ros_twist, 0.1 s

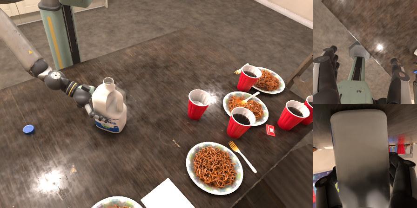R 373 -673 88, 93 -13 -35, 14 99 1, 84, tips 0 -56 145, 23 46 147, 0 46 147, -23 47 147. L 480 -74 422, 0 0 -100, 0 -100 0, 126, tips 0 76 145, 23 -74 147, 0 -74 147, -23 -74 147. Camera 565 -1267 805, -1 68 -73, 99 13 10

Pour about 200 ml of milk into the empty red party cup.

right_twist: {linear: {x: 0.002, y: -0.002, z: -0.012}, angular: {x: 0.00, y: 0.00, z: 0.00}}
right_gripper: {position: 0.070}
right_thumb: {thumb_x: 0.000, thumb_y: -0.101, thumb_z: 0.039}
right_index: {index_x: 0.000, index_y: 0.058, index_z: 0.013}
right_middle: {middle_x: 0.000, middle_y: 0.057, middle_z: 0.013}
right_ring: {ring_x: 0.000, ring_y: 0.063, ring_z: 0.014}
left_twist: {linear: {x: 0.000, y: 0.000, z: 0.000}, angular: {x: 0.00, y: 0.00, z: 0.00}}
left_gripper: {position: 0.126}
left_thumb: {thumb_x: 0.000, thumb_y: 0.000, thumb_z: 0.000}
left_index: {index_x: 0.000, index_y: 0.000, index_z: 0.000}
left_middle: {middle_x: 0.000, middle_y: 0.000, middle_z: 0.000}
left_ring: {ring_x: 0.000, ring_y: 0.000, ring_z: 0.000}
